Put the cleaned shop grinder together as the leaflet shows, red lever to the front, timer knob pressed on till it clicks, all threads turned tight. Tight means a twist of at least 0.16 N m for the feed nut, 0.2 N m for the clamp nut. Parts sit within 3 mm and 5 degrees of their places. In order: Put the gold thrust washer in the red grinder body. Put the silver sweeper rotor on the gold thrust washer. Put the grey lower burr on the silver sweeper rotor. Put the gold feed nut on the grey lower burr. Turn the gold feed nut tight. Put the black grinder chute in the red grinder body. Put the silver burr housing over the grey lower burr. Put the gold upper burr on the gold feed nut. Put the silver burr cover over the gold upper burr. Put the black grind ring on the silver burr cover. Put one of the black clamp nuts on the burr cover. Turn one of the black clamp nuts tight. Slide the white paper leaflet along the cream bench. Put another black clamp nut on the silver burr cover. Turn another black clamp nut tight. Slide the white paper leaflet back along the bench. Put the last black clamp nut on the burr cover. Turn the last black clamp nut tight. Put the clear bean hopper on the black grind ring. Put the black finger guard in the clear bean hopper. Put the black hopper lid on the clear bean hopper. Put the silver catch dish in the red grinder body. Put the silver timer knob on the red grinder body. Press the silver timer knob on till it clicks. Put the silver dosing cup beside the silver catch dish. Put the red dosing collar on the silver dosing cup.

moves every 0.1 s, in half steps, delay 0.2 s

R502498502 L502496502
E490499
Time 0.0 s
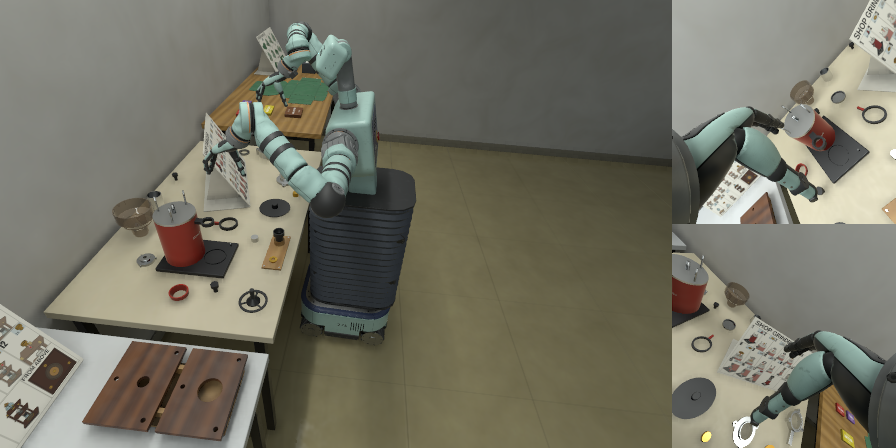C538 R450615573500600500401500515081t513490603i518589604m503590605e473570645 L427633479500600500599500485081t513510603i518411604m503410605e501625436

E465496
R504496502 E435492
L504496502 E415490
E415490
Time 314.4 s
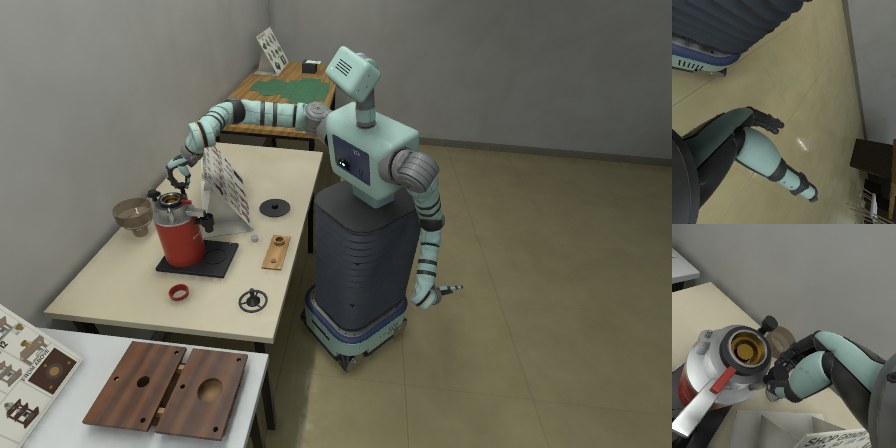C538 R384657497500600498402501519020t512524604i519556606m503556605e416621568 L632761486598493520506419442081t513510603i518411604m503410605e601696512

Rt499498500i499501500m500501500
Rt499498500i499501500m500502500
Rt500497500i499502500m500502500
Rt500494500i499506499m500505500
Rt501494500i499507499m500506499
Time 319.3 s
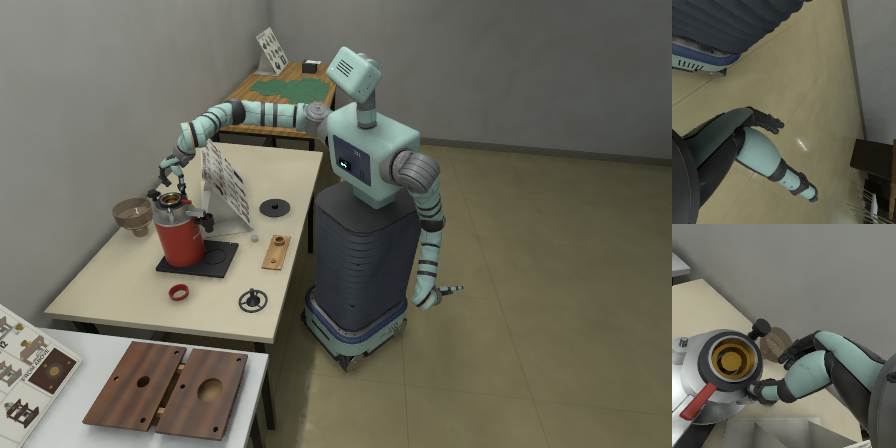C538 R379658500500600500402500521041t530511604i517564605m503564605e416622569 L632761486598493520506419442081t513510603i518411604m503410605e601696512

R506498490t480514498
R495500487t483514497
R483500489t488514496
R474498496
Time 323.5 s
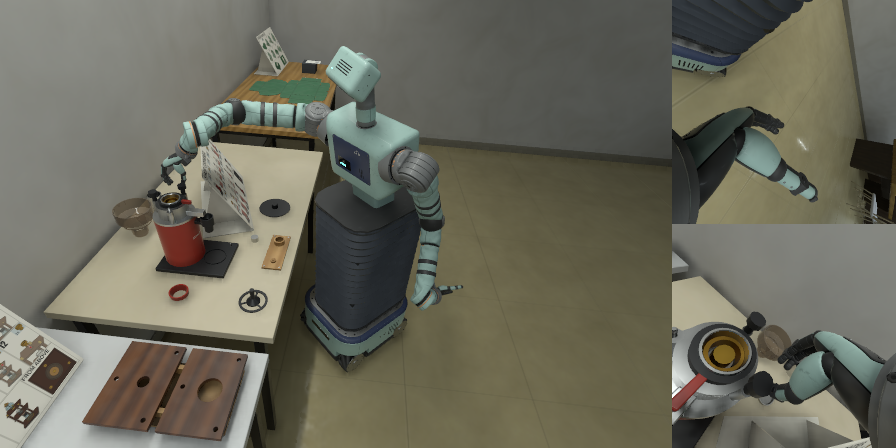C538 R379658502500600500402500520033t508519604i517564605m503564605e416623570 L632761486598493520506418442081t513510603i518411604m503410605e601696512

R496496474t507495500
R487498479t509500500
R476498490t508505500
R475498503t506509500
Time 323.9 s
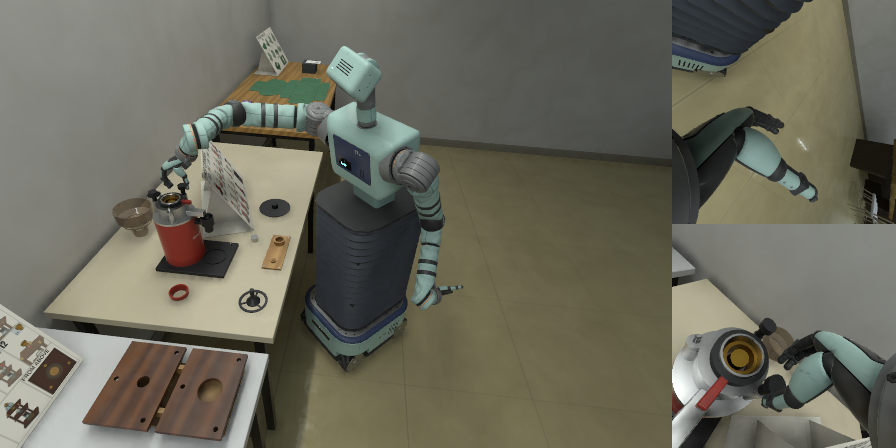C538 R379658497500600500402500520046t512505604i517564605m503564605e417623565 L632761486598493520506419442081t513510603i518411604m503410605e601697512

R480496518t502510500
R487496525t498510500
R497496529t496509500
R510496528t491506499
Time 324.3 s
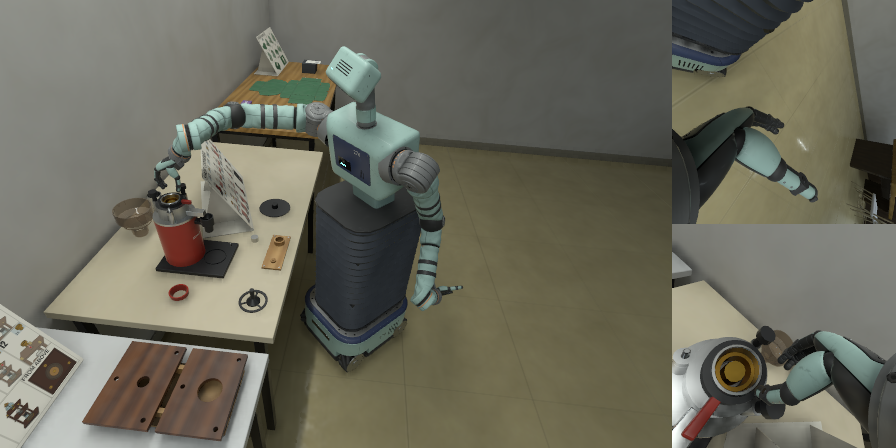C538 R374658498500600500402500520038t524513604i517564605m503564605e416624566 L632761486598493520506419442081t513510603i518411604m503410605e601696512

R520498524t489501500
R525500513t487495500
R529500499t489489501
R526500485t493487501
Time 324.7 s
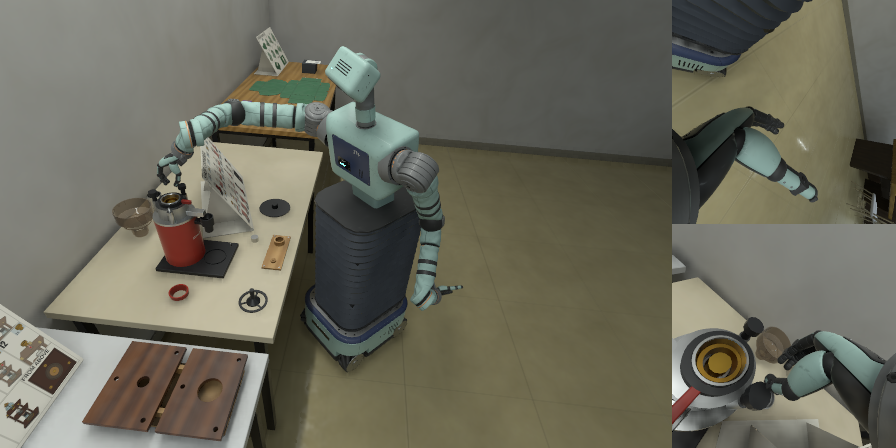C538 R377658503500600500402500520025t514526603i517564605m503564605e416623571 L632761486598493520506418442081t513510603i518411604m503410605e601696512

R517498475t497489501
R504498474t501491501
R495498476t506494502
R486498481t510498502
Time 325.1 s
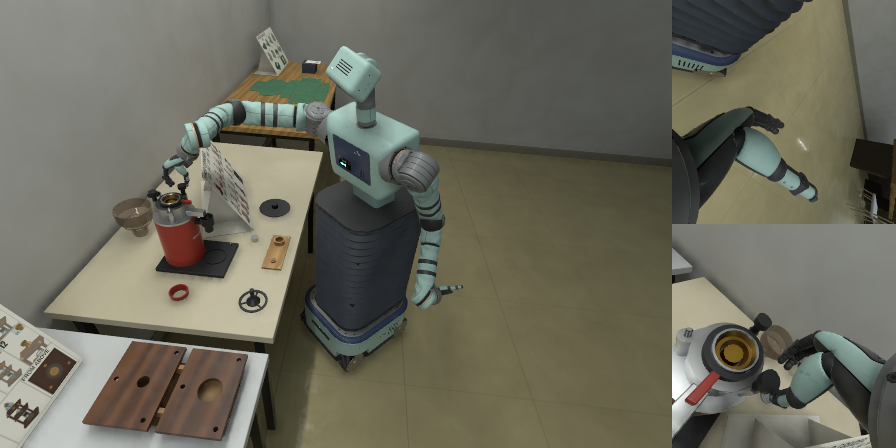C538 R380659499500600500402500520039t502512603i517564605m503564605e416623568 L632761486598493520506418442081t513510603i518411604m503410605e601696512

R478498491t512503502
R476498501t513509501
R475498513t510515500
R484498524t505518500
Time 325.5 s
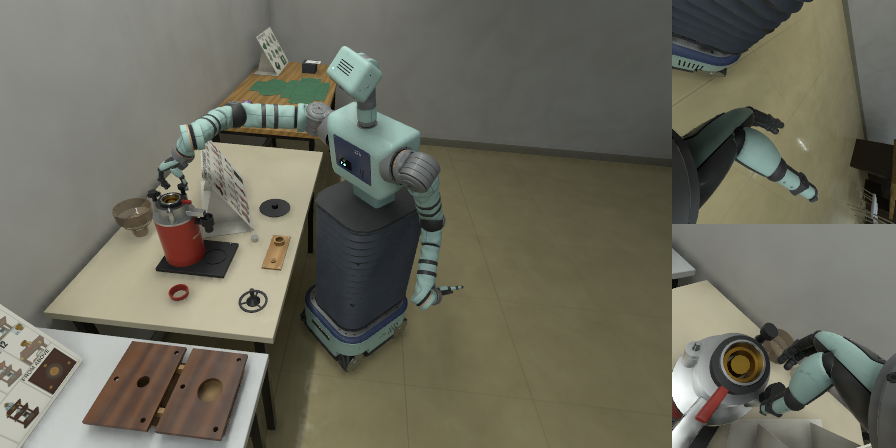C538 R377658496501600500402501520051t513500605i517564605m503564605e417624564 L633761486598493520506419442081t513510603i518411604m503410605e601697512

R494498530t499519499
R505498530t493516499
R516498530t489512499
R525500519t487503500
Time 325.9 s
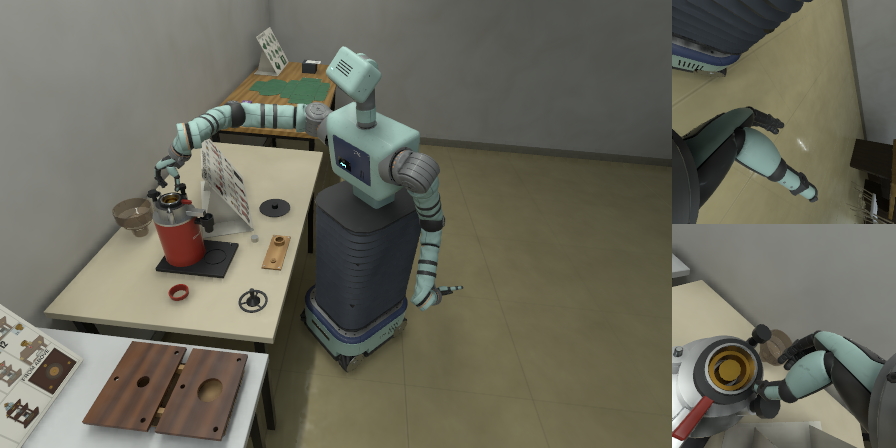C538 R375658500500600500402500521031t527521603i517564605m503564605e416623568 L632761486598493520506419442081t513510603i518411604m503410605e601696512

R529502503t487494502
R525500487t490489502
R517498475t494486502
R508500471t498485502
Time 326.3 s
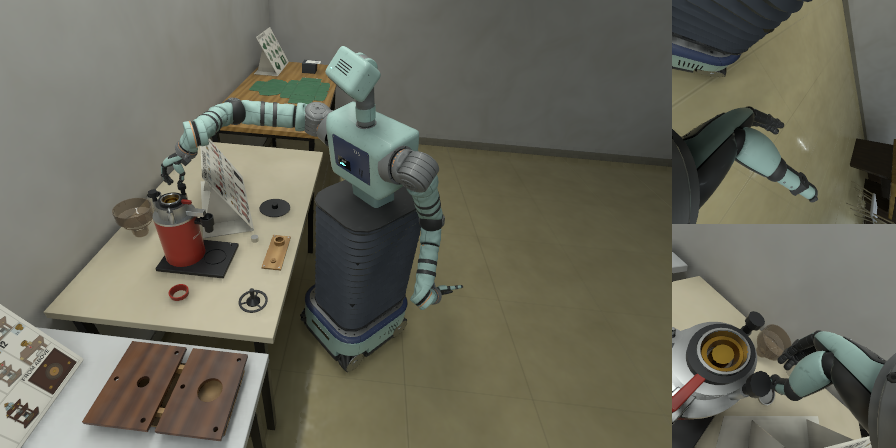C538 R379658502500600500402500520023t510528602i517564605m503564605e416623570 L632761487598493520506418443081t513510603i518411604m503410605e601696512

R499498471t503484502
R493498475t510482503
R486498481t515483504
R486498488t520485504
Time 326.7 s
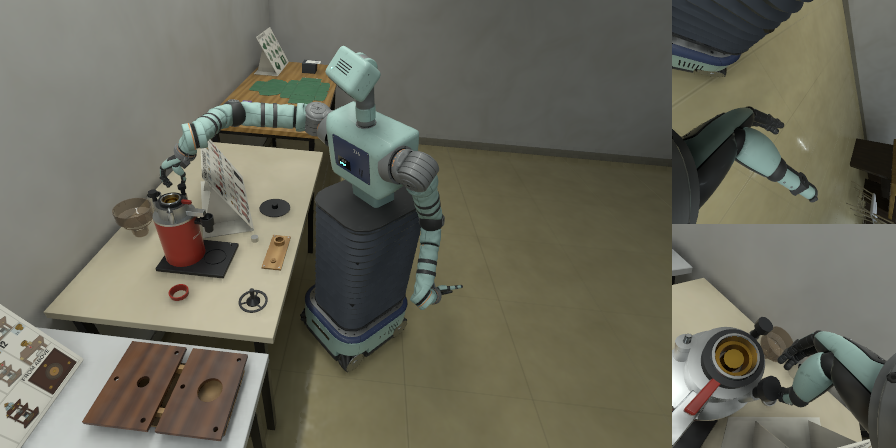C538 R378658499500600500402500520031t496520601i517564605m503564605e417623566 L632761487598493520506418443081t513510603i518411604m503410605e601697512

R486498496t524489503
R491498505t528493503
R499498513t530498502
R508498516t529502501
